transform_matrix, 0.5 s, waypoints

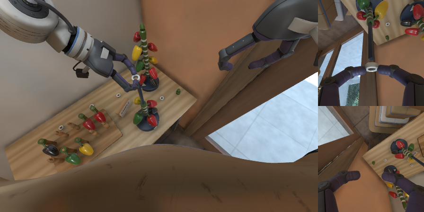R 266 -199 1238, 16 1 -99, -4 100 0, 39, tips 0 -28 130, 0 28 130. L 319 51 1155, 11 -58 -81, 98 18 0, 20, tips 0 20 130, 0 -17 130. Base. Camera 79 -4 1437, 45 -3 -89, -6 -100 0
right matrix: -0.987 -0.039 0.159 0.266 -0.038 0.999 0.006 -0.199 -0.159 -0.001 -0.987 1.238; gripper: 0.039; thumb: 0.000 -0.028 0.130; index: 0.000 0.028 0.130
left matrix: -0.145 0.983 0.110 0.319 0.794 0.182 -0.580 0.051 -0.590 0.003 -0.807 1.155; gripper: 0.020; thumb: 0.000 0.020 0.130; index: 0.000 -0.017 0.130
base: 0.000 0.000 0.000

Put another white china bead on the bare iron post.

right matrix: -0.987 -0.039 0.159 0.266 -0.038 0.999 0.006 -0.200 -0.159 0.000 -0.987 1.238
left matrix: -0.136 0.983 0.123 0.319 0.794 0.182 -0.581 0.050 -0.593 0.019 -0.805 1.142; gripper: 0.005; thumb: 0.000 0.008 0.123; index: 0.000 0.000 0.121
base: 0.001 0.000 -0.001
